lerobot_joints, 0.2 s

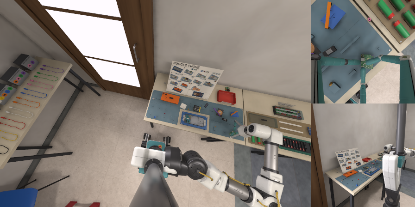R joints 115 114 -103 105 -106 89 -22, 313 -643 21, 9 -17 -98, -97 -22 -5, 17, tips 0 -15 167, 12 8 168, -13 7 168. Torso joints 272. Base. Camera 119 -3 948, 36 6 -93, 15 -99 -1
{"j1.pos": 114.8, "j2.pos": 114.4, "j3.pos": -103.1, "j4.pos": 104.8, "j5.pos": -105.5, "j6.pos": 89.0, "j7.pos": -21.8, "grip.pos": 10, "thumb_x.pos": 0.0, "thumb_y.pos": -15.1, "thumb_z.pos": 167.4, "index_x.pos": 12.4, "index_y.pos": 7.7, "index_z.pos": 167.8, "middle_x.pos": -12.7, "middle_y.pos": 7.0, "middle_z.pos": 167.9, "t1.pos": 272.5, "forward.pos": 0.0, "left.pos": 0.0, "turn_left.pos": 0.0}

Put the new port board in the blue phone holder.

{"j1.pos": 112.9, "j2.pos": 109.6, "j3.pos": -105.7, "j4.pos": 101.3, "j5.pos": -106.3, "j6.pos": 89.9, "j7.pos": -17.9, "grip.pos": 9, "thumb_x.pos": 0.0, "thumb_y.pos": -15.0, "thumb_z.pos": 168.1, "index_x.pos": 12.4, "index_y.pos": 7.8, "index_z.pos": 167.7, "middle_x.pos": -12.9, "middle_y.pos": 6.9, "middle_z.pos": 167.8, "t1.pos": 272.5, "forward.pos": -0.1, "left.pos": 0.1, "turn_left.pos": 0.0}
